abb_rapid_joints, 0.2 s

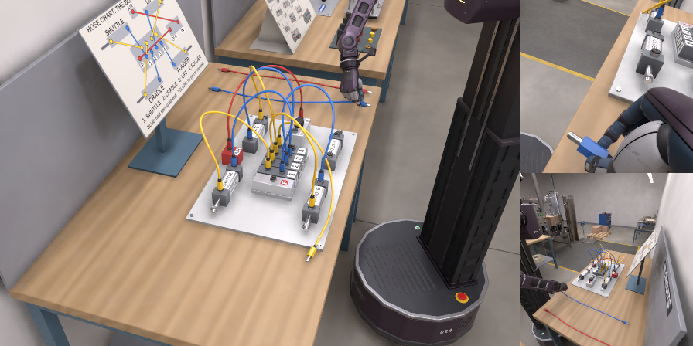R joints 20 61 -76 89 116 -30 -59, 257 -204 910, -38 19 -90, 57 82 -7, 2, tips 15 30 104, 13 52 105, 5 38 53, -9 36 47, -18 35 43. Torso joints 925. Base. Camera 903 1187 1839, -16 -75 -64, -98 21 -1
MoveAbsJ [20.2,60.5,-76.0,89.0,115.7,-30.1,-59.4], vmax, fine, tool0;
g_MoveTo 2.3;
Set_thumb [15.0,30.0,104.0];
Set_index [12.9,52.1,104.7];
Set_middle [5.4,37.7,52.6];
Set_ring [-8.6,36.2,46.5];
Set_little [-18.3,34.8,42.7];
Set_torso [925.3];
Set_base [0.0,0.0,0.0];

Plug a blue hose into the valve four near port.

MoveAbsJ [18.9,62.6,-79.5,96.4,109.4,-24.8,-53.9], vmax, fine, tool0;
g_MoveTo 0.0;
Set_thumb [16.1,42.3,99.8];
Set_index [14.9,39.9,100.6];
Set_middle [5.4,37.8,52.9];
Set_ring [-8.7,36.4,46.1];
Set_little [-18.0,34.8,42.8];
Set_base [0.1,0.1,0.0];
